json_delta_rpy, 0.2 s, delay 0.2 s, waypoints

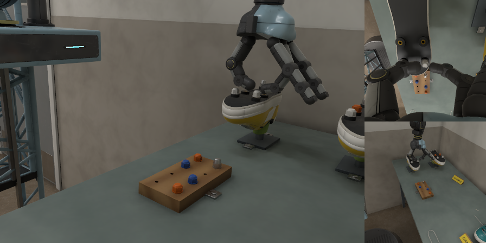R 594 296 958, 0 1 -100, 99 -15 0, 15, tips 0 -21 158, 30 125 157, 0 18 160, -30 124 157. Camera 819 -349 1083, -52 80 -30, 83 55 6

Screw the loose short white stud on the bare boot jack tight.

{"arm": {"position": {"x": 0.3, "y": 1.1, "z": 0.2}, "rotation": {"roll": -0.2, "pitch": 0.0, "yaw": 45.7}, "thumb": {"thumb_x": 0.0, "thumb_y": -0.8, "thumb_z": 0.1}, "index": {"index_x": 0.0, "index_y": -0.1, "index_z": 0.1}, "middle": {"middle_x": 0.0, "middle_y": -0.8, "middle_z": -0.1}, "ring": {"ring_x": 0.0, "ring_y": -0.6, "ring_z": 0.7}}}
